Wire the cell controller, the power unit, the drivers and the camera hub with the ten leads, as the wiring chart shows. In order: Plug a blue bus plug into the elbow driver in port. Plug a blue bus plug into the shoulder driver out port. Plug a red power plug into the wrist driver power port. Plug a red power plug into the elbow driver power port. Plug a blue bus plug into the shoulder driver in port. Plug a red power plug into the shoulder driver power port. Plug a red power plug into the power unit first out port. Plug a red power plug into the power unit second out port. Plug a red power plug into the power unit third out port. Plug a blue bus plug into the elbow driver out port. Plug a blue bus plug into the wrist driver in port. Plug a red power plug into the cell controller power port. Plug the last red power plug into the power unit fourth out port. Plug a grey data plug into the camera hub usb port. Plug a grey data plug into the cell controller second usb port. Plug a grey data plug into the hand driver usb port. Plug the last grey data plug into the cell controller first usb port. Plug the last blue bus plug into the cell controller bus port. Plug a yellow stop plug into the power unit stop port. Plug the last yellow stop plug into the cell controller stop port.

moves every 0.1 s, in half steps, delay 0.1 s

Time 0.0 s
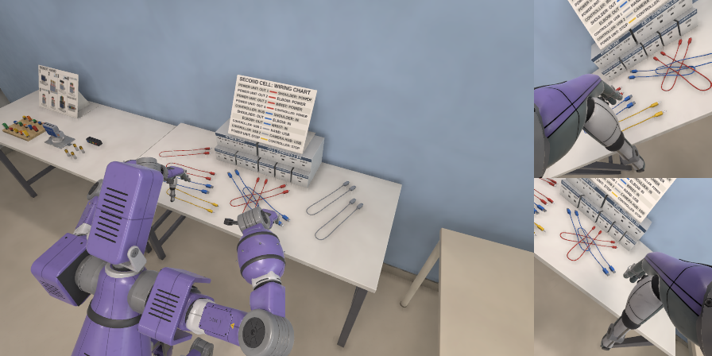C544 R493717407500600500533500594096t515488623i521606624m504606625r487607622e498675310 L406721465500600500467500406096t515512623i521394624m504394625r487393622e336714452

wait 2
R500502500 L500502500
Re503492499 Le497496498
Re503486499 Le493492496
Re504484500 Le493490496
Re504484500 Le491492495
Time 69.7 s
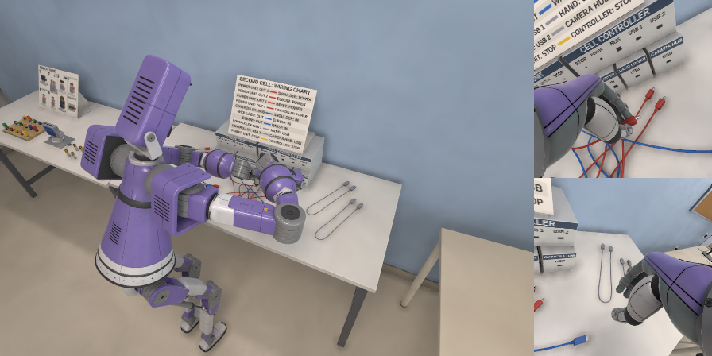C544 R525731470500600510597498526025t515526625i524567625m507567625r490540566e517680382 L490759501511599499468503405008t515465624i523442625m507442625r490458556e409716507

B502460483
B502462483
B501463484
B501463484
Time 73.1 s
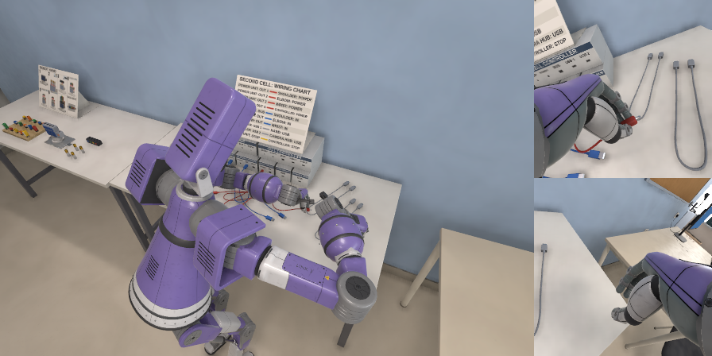C544 R572731416502600510599497510025t515526625i524567625m507567625r490540566e549680333 L533753471524597499484503401007t515465624i524442625m507442625r490457556e450718481

L443480592498470485500e437504544
L441480591499470486500e434502540
L442482586500472488500e437498535
L436482588502472489500e437494532
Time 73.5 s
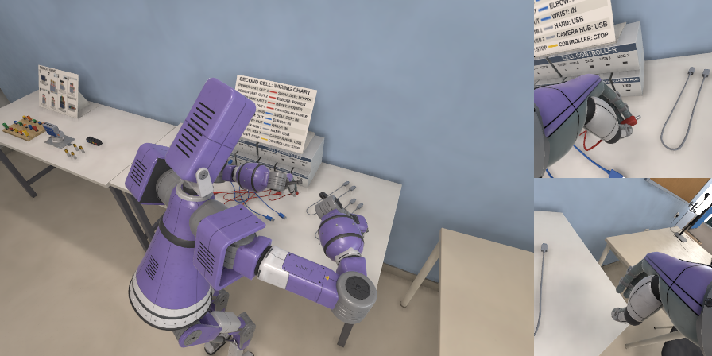C544 R572731416502600510599497510025t515526625i524567625m507567625r490540566e549680333 L521749491534594504506502400007t515465624i524442625m507442625r490457556e436718490

L431486585501472491500e434494528
L431488580501472494500e438494526
L427490575502472497500e440492522
L424494573501472498500e440490518
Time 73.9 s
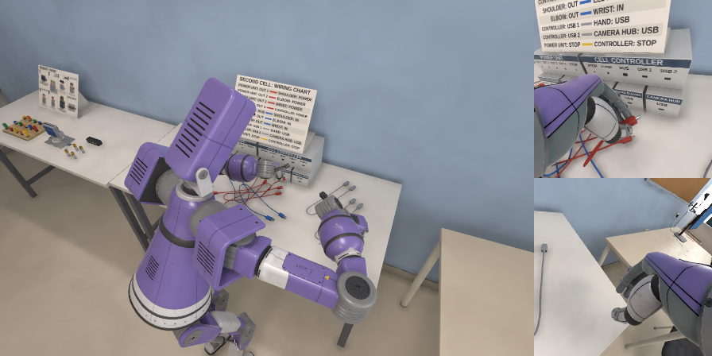C544 R572731416501600510599498510025t515526625i524567625m507567625r490540566e549680333 L506746508537592512527502404007t515465624i524442625m507442625r490457556e423717495

L419494570500470500500e440488515
L414500565498470503500e443488513
L410502561498470508500e446488512
L409506555497470510500e448486509
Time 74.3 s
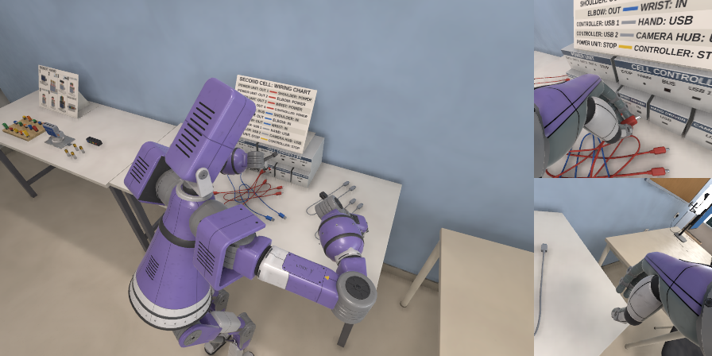C544 R572731416501600510599498510025t515526625i524567625m507567625r490540566e549680333 L487746523532593519547502412007t515465624i524442625m507442625r490457556e410714498

L408510550494468510500e452486506
L408514545493466512500
L410518537489466514500
L413522532487466513500e467486504
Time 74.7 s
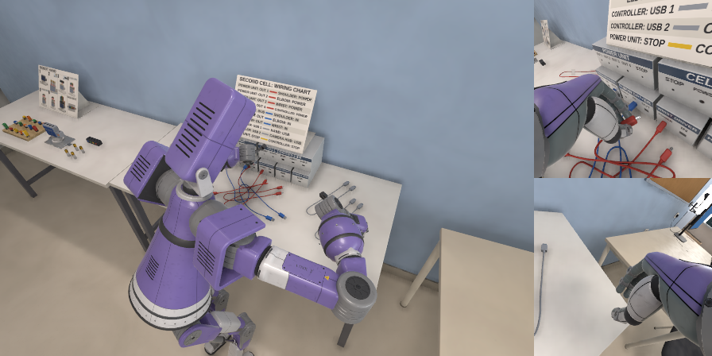C544 R572731416502600510599498510025t515526625i524567625m507567625r490540566e549680333 L467749532520596520567502426007t515465624i524442625m507442625r490457556e400712499

L420524529487468513500e472472511
L429526525488468512500e479466515
L440528522489466510500e490472513
L449532519489466507500e498484508
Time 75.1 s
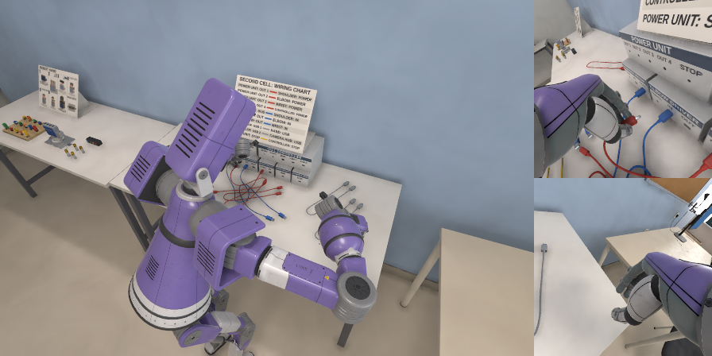C544 R572731416502600510599497510025t515526625i524567625m507567625r490540566e549680333 L451755538507599515583502444007t515465624i524442625m507442625r490457556e396706501

L466532515492472505500e506498501
L481532512495480504500e510508499
L491522507
hold
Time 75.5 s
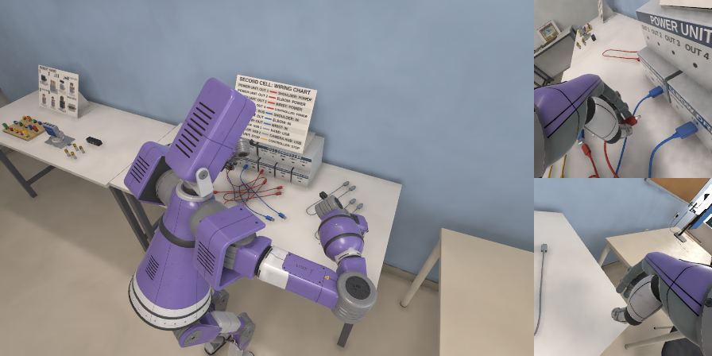C544 R572731416501600510599498510025t515526625i524567625m507567625r490540566e549680333 L446761540503599511590502457007t515465624i524442625m507442625r490457556e397706502

L499498502500500500500
L500500500
L502500504
L511500525
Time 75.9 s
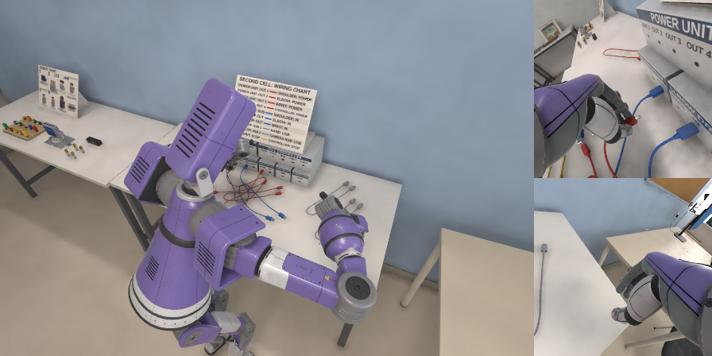C544 R572731416502600510599497510025t515526625i524567625m507567625r490540566e549680333 L446761541503599511590502457007t515465624i524442625m507442625r490457556e397706502

L521500547499502497500
L526500555498504496500
L523500551
L519504539499502497500
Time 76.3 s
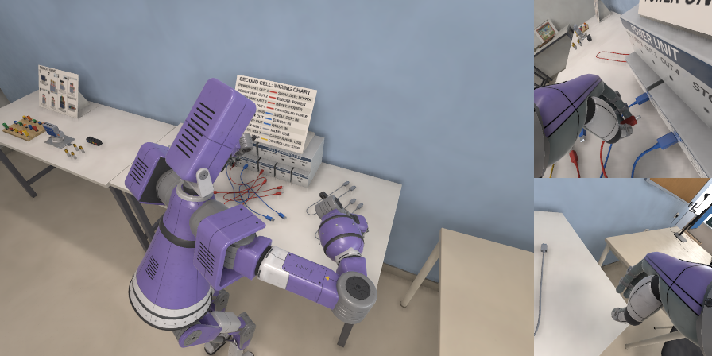C544 R572731416502600510599497510025t515526625i524567625m507567625r490540566e549680333 L450761551504599509590500456007t515465624i524442625m507442625r490457556e404706503

L512510526502502497500
L505520515
L501528505
L502530501
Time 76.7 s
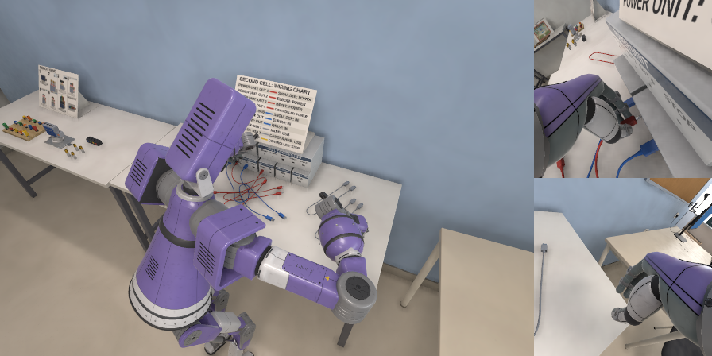C544 R572731416502600510599497510025t515526625i524567625m507567625r490540566e549680333 L452765555506599510589499455007t515465624i524442625m507442625r490457556e407707502

L502526501500500500500
L500520500
L500510500t502481493m499511495
L503504507
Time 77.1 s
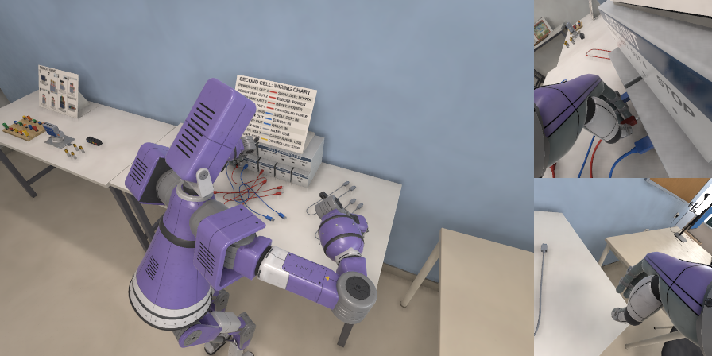C544 R572731416502600510599497510025t515526625i524567625m507567625r490540566e549680333 L452769555506599509589499455007t515465624i524442625m507442625r490457556e408709502

L506500510
hold
L502498504
hold
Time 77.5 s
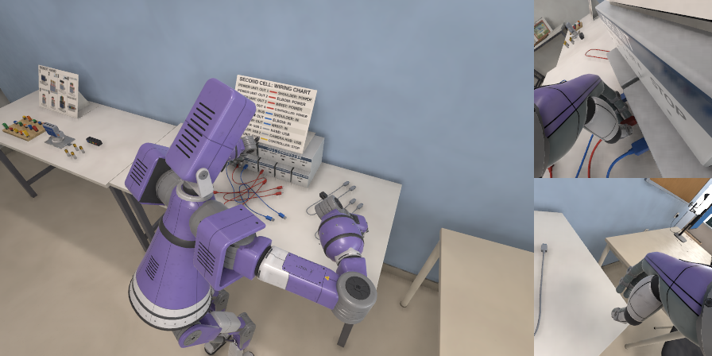C544 R572731416502600510599497510025t515526625i524567625m507567625r490540566e549680333 L452769556505599509589499455008t515465624i524442625m507442625r490457556e409709502

hold
L506498501
L507498500
L504496500
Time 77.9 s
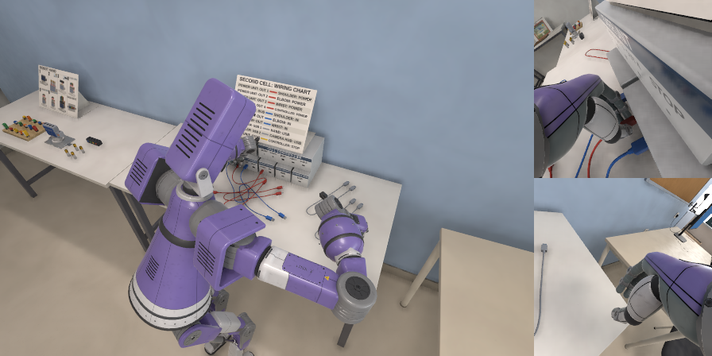C544 R572731416502600510599497510025t515526625i524567625m507567625r490540566e549680333 L453769556505599509590499456008t516465624i524441625m507443625r490457556e410709502

L501494503
L496496507
L493500508
L497504505
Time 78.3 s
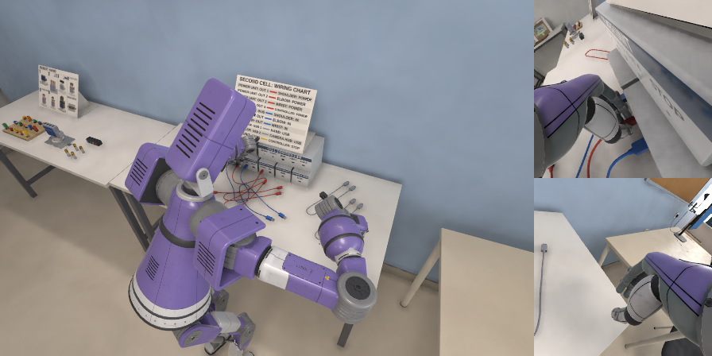C544 R572731416502600510599497510025t515526625i524567625m507567625r490540566e549680333 L452769556506599509589499455008t515465624i524442625m507443625r490457556e409709502

L502506501
L503502499
L502498501
L502496501
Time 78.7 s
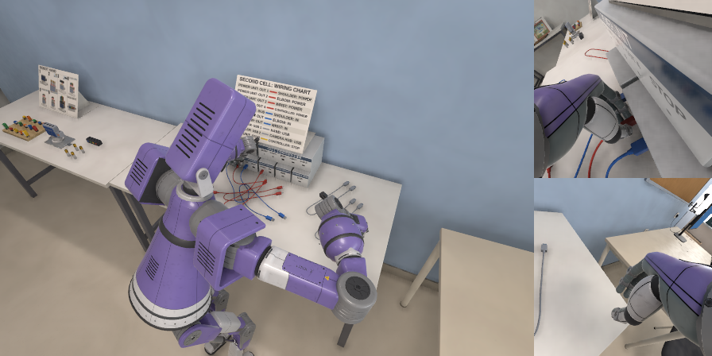C544 R572731416502600510599497510025t515526625i524567625m507567625r490540566e549680333 L453769556506599509589499455008t515465624i524442625m507443625r490457556e409709502

hold
hold
hold
L502498504t502472487i498513495m498514492
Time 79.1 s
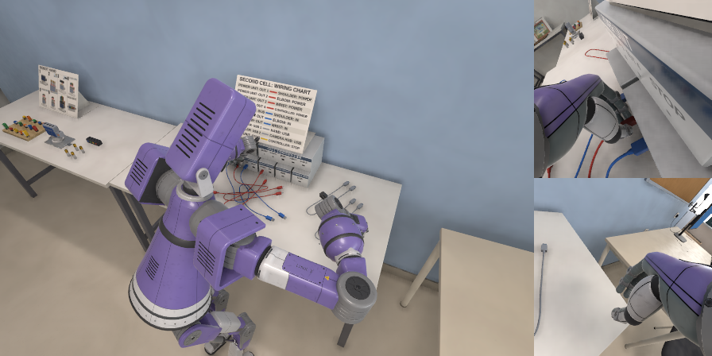C544 R572731416502600510599497510025t515526625i524567625m507567625r490540566e549680333 L453769556506599509589499455008t516465624i524442625m507443625r490457556e409709502

Lt503470486i497514495m498515492
L505498508t503469486i497515495m499516492
L508500510i497515494m501515492
L509498512e512490503
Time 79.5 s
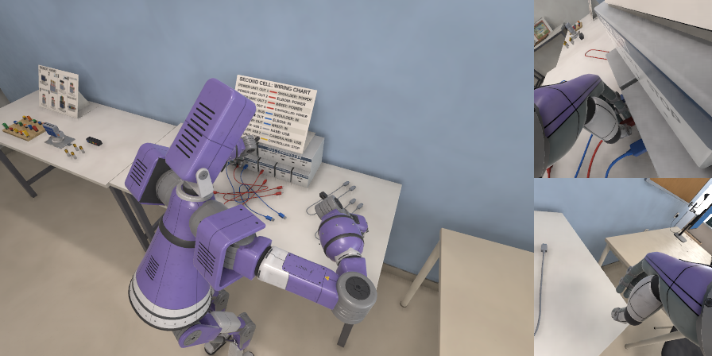C544 R572731416502600510599497510025t515526625i524567625m507567625r490540566e549680333 L453769557505599509590499456007t514465624i523443625m508443625r490457556e411709502

L512498512t505469485m497516491
L514500511
L515500509
L513500505t509469486m503514493
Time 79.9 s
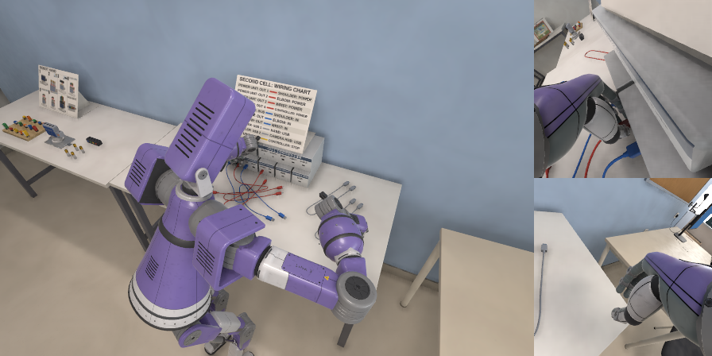C544 R572731416502600510599497510025t515526625i524567625m507567625r490540566e549680333 L454769558505599509590500456007t511464624i524442625m501443624r490457556e413707502

L514500504
L516500505i497517493
L516500505m499517491
L516500505
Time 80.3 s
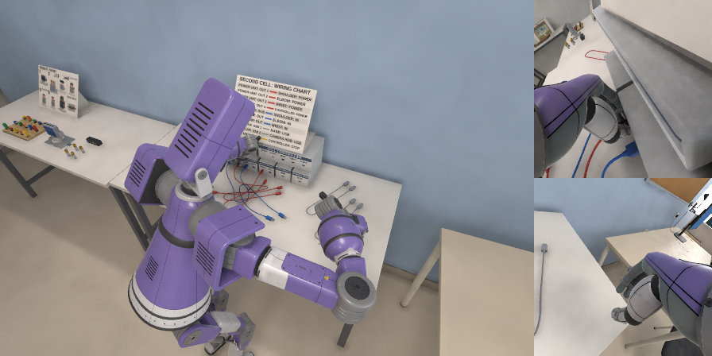C544 R571731416502600510599497510025t515526625i524567625m507567625r490540566e549680333 L454769558504599509590500456007t512464624i524441626m509442625r490457556e413708502

hold
Lt507469485m495515493
hold
hold
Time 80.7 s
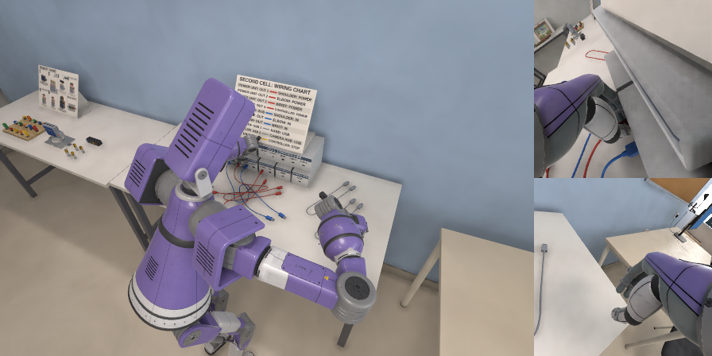C544 R571731416502600510599497510025t515526625i524567625m507567625r490540566e549680333 L454769558504599509590500456007t512463623i524441626m507442625r490457556e413708502

L514496508
L511494509
L506492513
L504492516
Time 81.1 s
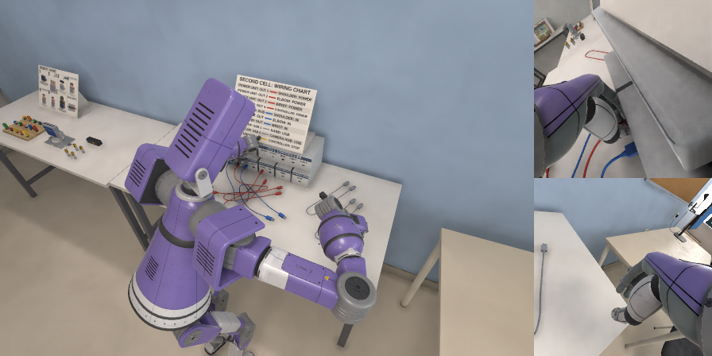C544 R571731416502600510599497510025t515526625i524567625m507567625r490540566e549680333 L454769558505599509590500456007t511464623i524441626m507442625r490457556e413707502

L500494519
L498498522
L498500522
L498504522
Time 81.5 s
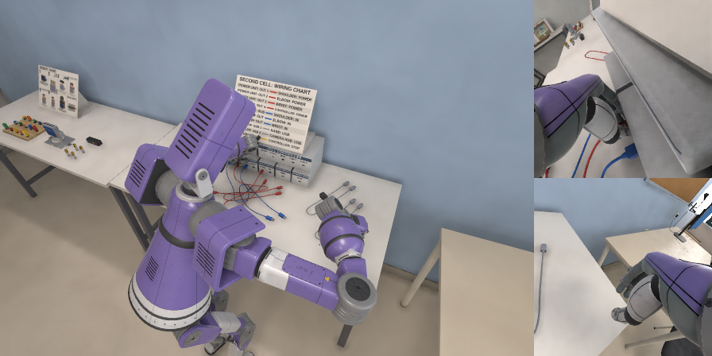C544 R572731415502599510599497510025t515526625i524567625m507567625r490540566e549680333 L454769559505599510590500456007t510464623i523443626m507443625r490457556e413707502

L504508521
L508510518
L511510516
L518508513
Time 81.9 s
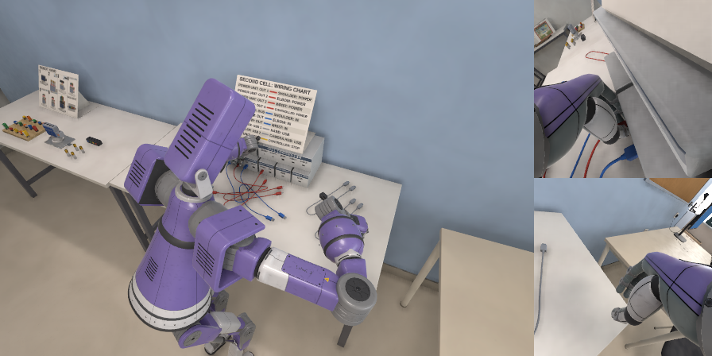C544 R571731415502599510599497510025t515526625i524567625m507567625r490540566e549680333 L453769559504599511590501457006t509465623i523444625m507442625r490457556e414708502

L522504511
L523500512
L518498513
L512498514
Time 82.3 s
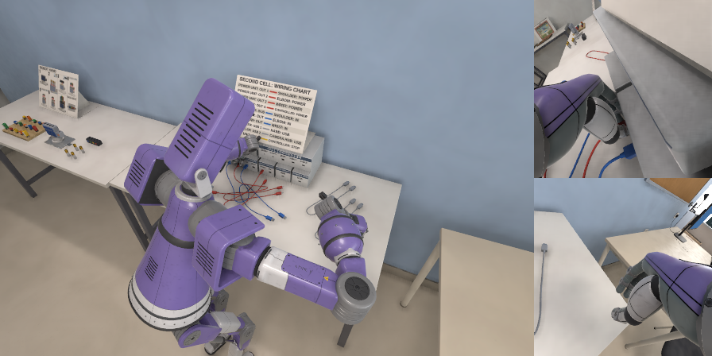C544 R571731415502600510599497510025t515526625i524567625m507567625r490540566e549680333 L454769559504599510591501458007t510464623i523442626m507442625r490457556e414708502

hold
hold
hold
L504500505
L498500496
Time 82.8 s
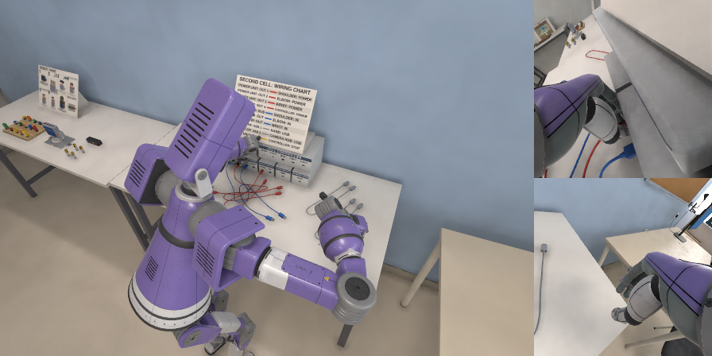C544 R571731415502599510599497510025t515526625i524567625m507567625r490540566e549680333 L454769559504599510590500457007t511464623i523442626m507442625r490457556e413708502

L494502490
L496502488
L496500488
Lt505469485
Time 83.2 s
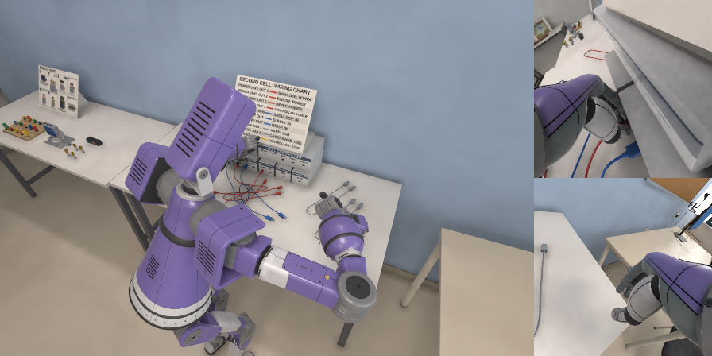C544 R572731416502600510599498510025t515526625i524567625m507567625r490540566e549680333 L454769558506599511590499456007t514464624i525442626m507442625r490457556e410708502

L497500493
hold
L498500496
L501500505t503469485i496518492
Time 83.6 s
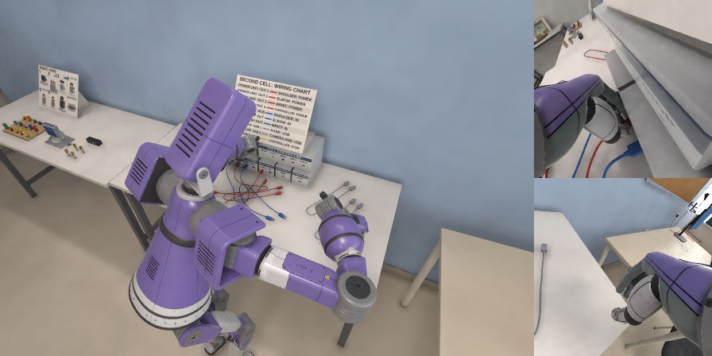C544 R572731416502600510599498510025t515526625i524567625m507567625r490540566e549680333 L453769558506599510589499455007t514464624i525442626m507442625r490457556e410708502

L506500513
L507500511
L507500511
hold
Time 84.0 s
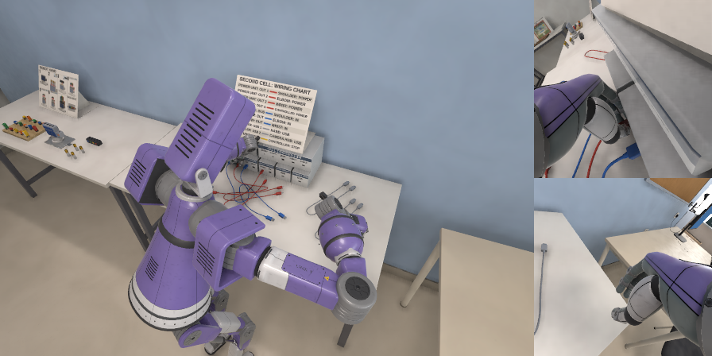C544 R571731415502600510599497510025t515526625i524567625m507567625r490540566e549680333 L453769558505599509590500456006t511464623i525443625m507442625r490457556e412708502

hold
L501502503500500500500t508469485i496516493
hold
hold
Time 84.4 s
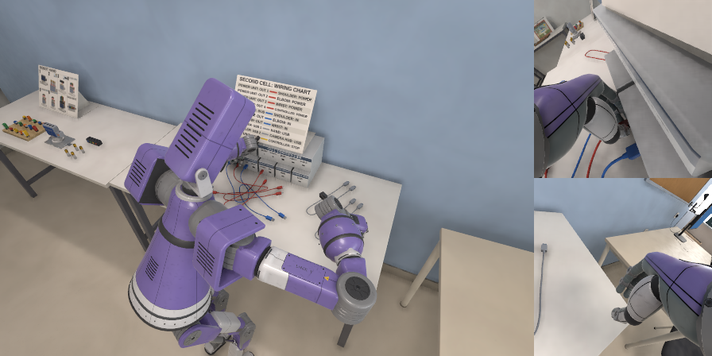C544 R572731416502600510599497510025t515526625i524567625m507567625r490540566e549680333 L453769558505599510590500457006t512464623i525443625m507442625r490457556e412708502

hold
L500500500500500500500
hold
hold
hold
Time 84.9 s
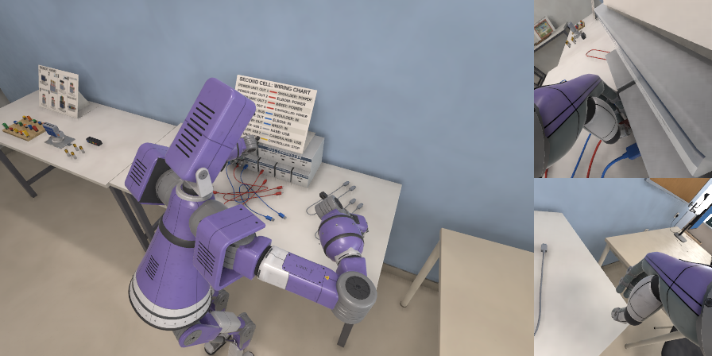C544 R572731416502600510599497510025t515526625i524567625m507567625r490540566e549680333 L453769558505599510590500457006t512464623i526443625m507442625r490457556e412708502

L500500500500500500500
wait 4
Lt503482494i497509497m499509496
Lt500498500i500501500m500501500
Lt500501500i500499500m500499500
Lt500501500i500498500m500498500
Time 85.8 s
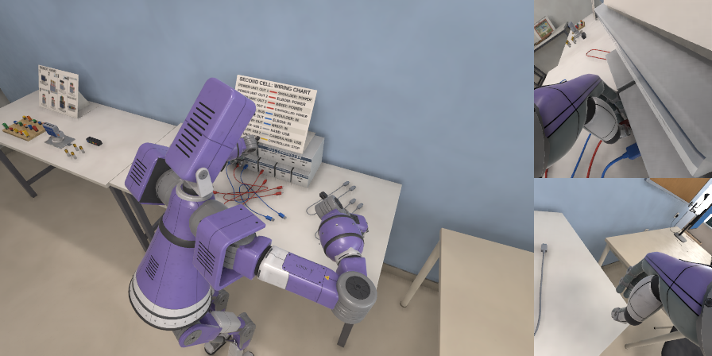C544 R572731416502600510599497510025t515526625i524567625m507567625r490540566e549680333 L453769558505599510591500458009t512466624i526443626m507441626r490457556e412708502

Lt500501499i500498499m500498499
Lt500502499i500497499m500497499
Lt501507500i500491500m500493500r500501503
Lt502507500i500490500r500502506
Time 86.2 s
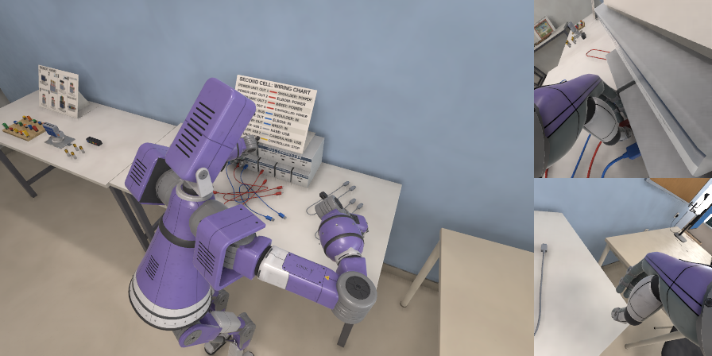C544 R572731416502600510599497510025t515526625i524567625m507567625r490540566e549680333 L453769558505599510591500457014t512468623i526440625m507438625r490457556e412708502

Lt502504501i499491500r500503507
Lt502501501i498494501m499499500r500502506
L501494498500506500500i498498501r500501504
L500478493498514499500i499502500r500500503
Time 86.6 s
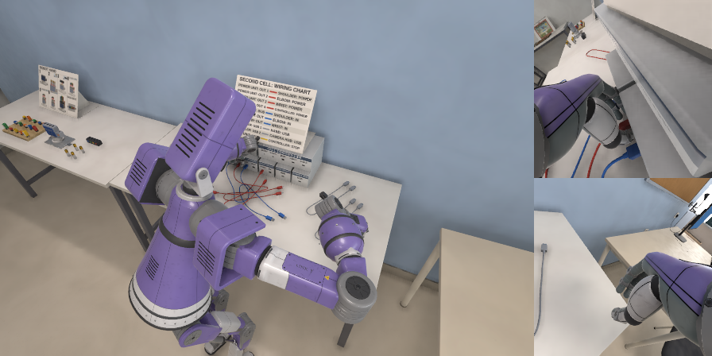C544 R572731416502600510599498510025t515526625i524567625m507567625r490540566e549680333 L453769558505599510590500457027t514473624i524429625m506433626r490460564e411708502

L498468485498520499500i500504500
L496464475500528500500
L498468468500534500500
L498472468500536500500
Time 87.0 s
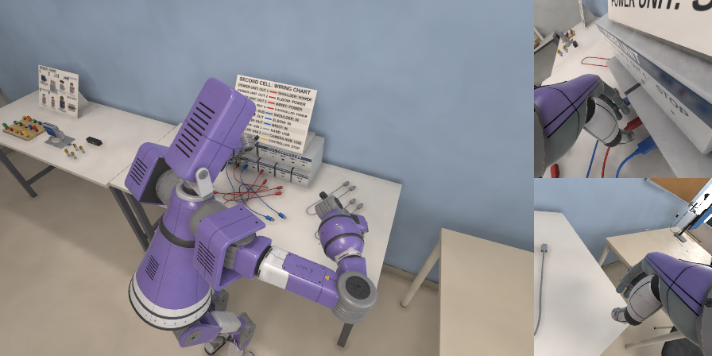C544 R572731416502600510599498510025t515526625i524567625m507567625r490540566e549680333 L453762554507599509581500442025t515473625i524433626m506433626r490460566e401706502

L501478470500534500500
L502482469498534499500
L505482468498536499500
L508484467500536500500
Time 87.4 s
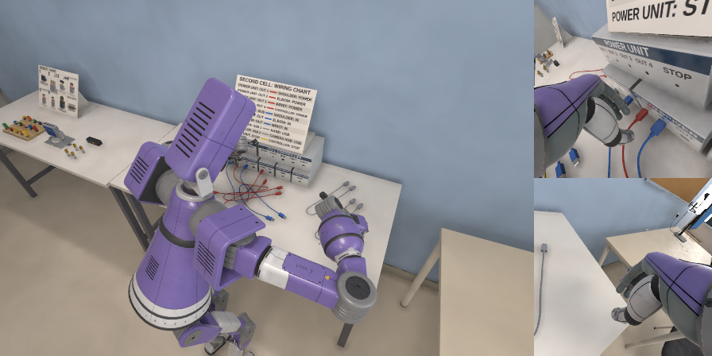C544 R572731416501600510599498510025t515526625i524567625m507567625r490540566e549680333 L453758547509599507564500423025t515473625i524433626m506433626r490460566e392702502

L510488468500536500500
L511490469500536500500e472478500
L511492469500536500500
L513494470500536500500
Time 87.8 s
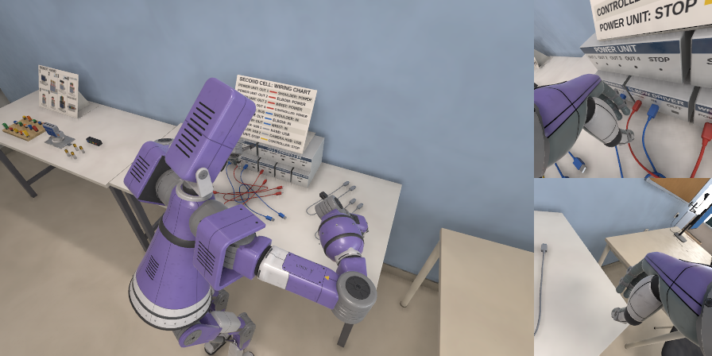C544 R572731416502600510599497510025t515526625i524567625m507567625r490540566e549680333 L455755540510599505541500409025t515473625i524433626m506433626r490460566e386698502

L515498471500536500500
L514498473500534500500
L514500473500536500500
L515500474500536500500
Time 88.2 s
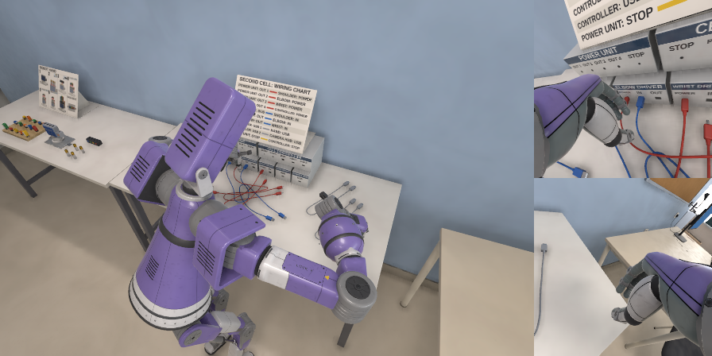C544 R572731416502600510599498510025t515526625i524567625m507567625r490540566e549680333 L458754534511599503515501401025t515473625i524433626m506433626r490460566e381696501

L517502475500536500500
L516504477498536499500
L515504479498534499500
L515504479500534500500
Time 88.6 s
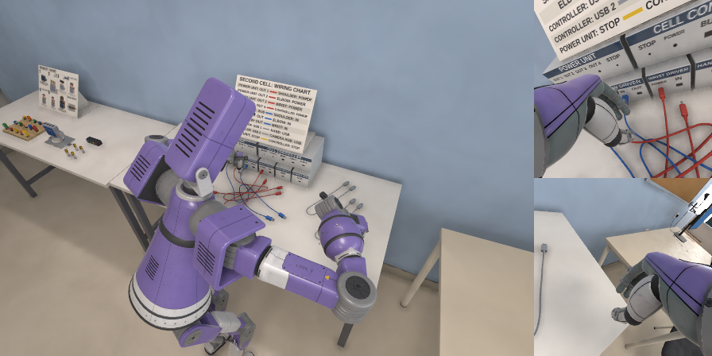C544 R572731416502600510599498510025t515526625i524567625m507567625r490540566e549680333 L462755529511599499489501401025t515473625i524433626m506433626r490460566e378694500

L514506480501536498500
L515506483501536498500
L514506485500536500500
L511508486500536500500
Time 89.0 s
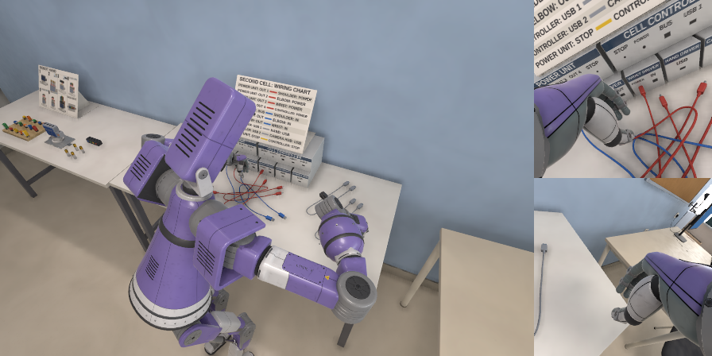C544 R572731416502600510599497510025t515526625i524567625m507567625r490540566e549680333 L465756524511599497463501407025t515473625i524433626m506433626r490460566e376693500

L509508489500536500500
L508506491500536500500
L509504493499532497500
L505506496499524497500
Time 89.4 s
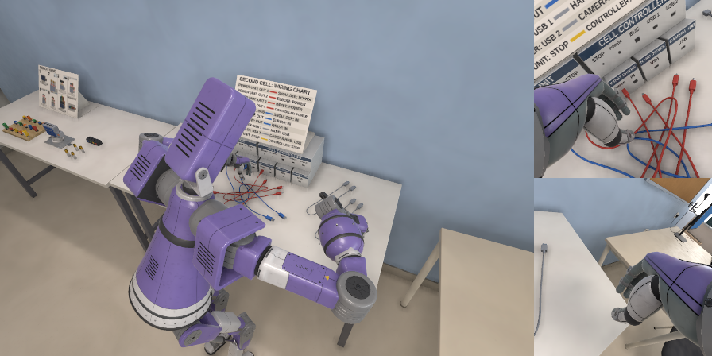C544 R572731416502600510599497510025t515526625i524567625m507567625r490540566e549680333 L467758522509599495440501420025t515473625i524433626m506433626r490460566e374691499

L502506497500516500500
L501502498500508500500
hold
hold
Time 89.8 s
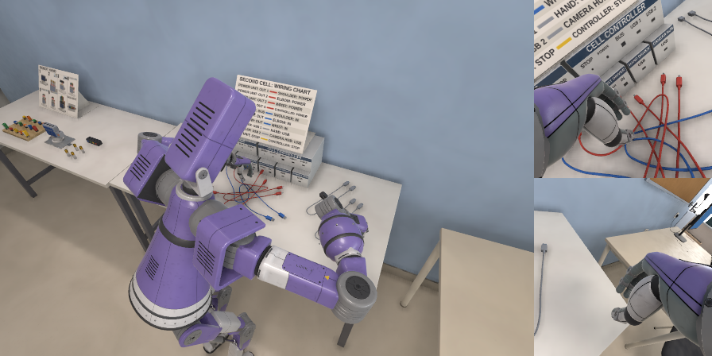C544 R572731416502600510599497510025t515526625i524567625m507567625r490540566e549680333 L467758521509599494432502427025t515473625i524433626m506433626r490460566e374690499

hold
B500501503
B499504514
B499508531
B498512548
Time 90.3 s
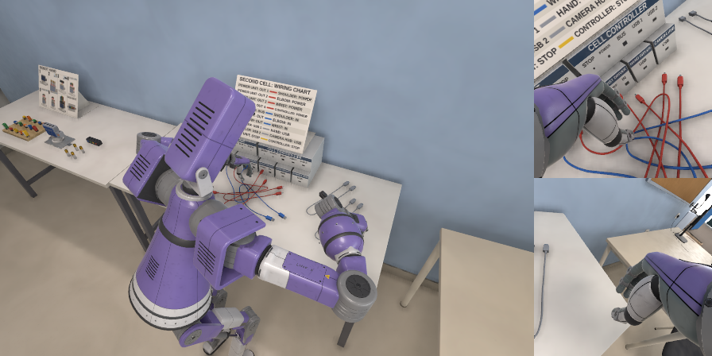C544 R570731420501600510599498512025t515526625i524567625m507567625r490540566e550680338 L463758523510599494434502425025t515473625i524433626m506433626r490460566e368690498

B497515560
B496516565
B495517568
B496516565
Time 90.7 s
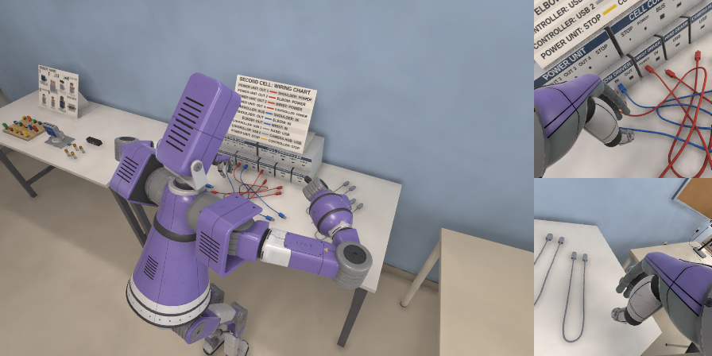C544 R557731447499600510595498530025t515526625i524567625m507567625r490540566e551680364 L434758529511599496448502414025t515473625i524433626m506433626r490460566e343690487

B497514556
B498510543
B498506526
hold
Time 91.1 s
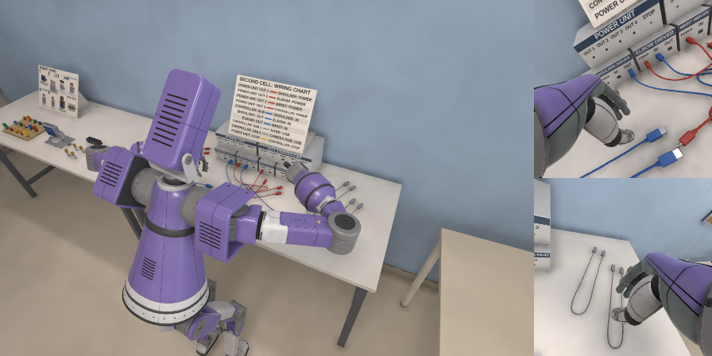C544 R542731468498600509590497544025t515526625i524567625m507567625r490540566e549680383 L407759531512599497462502408025t515473625i524433626m506433626r490460566e327690476

hold
hold
hold
hold
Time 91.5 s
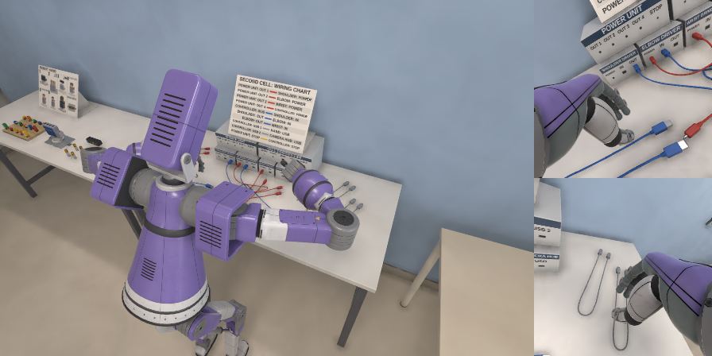C544 R541731468498600510589497545025t515526625i524567625m507567625r490540566e549680383 L407758530511599497463502407025t515473625i524433626m506433626r490460566e327690476

hold
hold
L520514491
L536530482
